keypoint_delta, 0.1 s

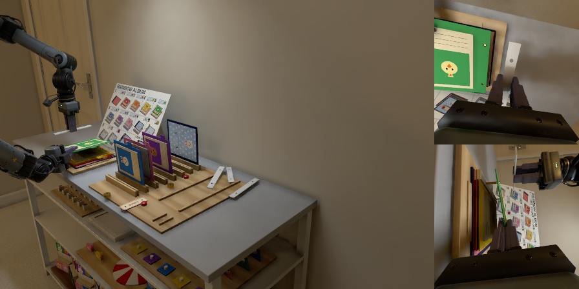R -573 482 1288, 25 1 97, -11 -99 4, 5. L -640 443 1456, 0 100 0, -71 0 70, 19. Base. Camera 555, 0 34 94, 100 1 0

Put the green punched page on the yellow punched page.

R499503500499495500501505500 L500500500503500497496500504
